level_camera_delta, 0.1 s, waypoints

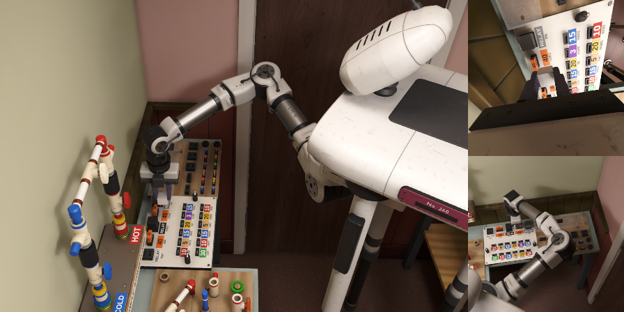R -208 1050 1005, -1 100 0, 100 1 -2, 29. Base. Camera 1156, 1 66 75, 100 -1 0

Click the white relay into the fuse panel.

R487499446500500500471 B500500500
